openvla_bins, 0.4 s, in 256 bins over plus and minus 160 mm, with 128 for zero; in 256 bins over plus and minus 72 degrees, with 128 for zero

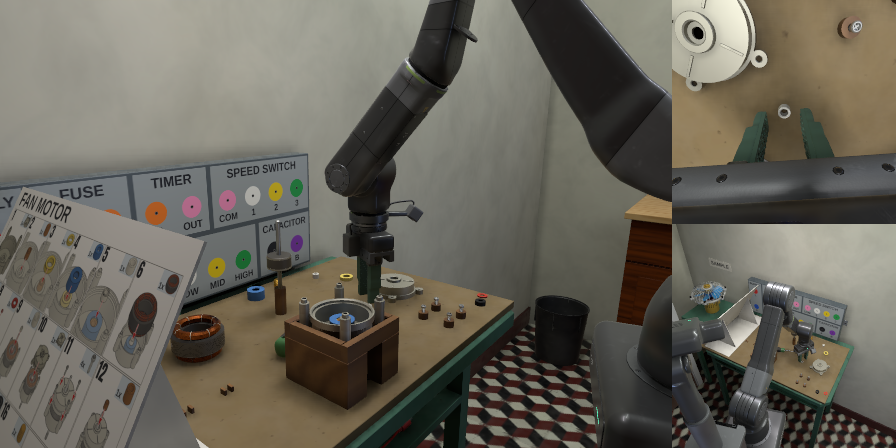R 60 125 864, 1 97 24, 35 22 -91, 32. Base. Camera 381, -1 -97 -24

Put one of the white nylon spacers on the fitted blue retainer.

128 140 131 128 128 128 75 128 128 128
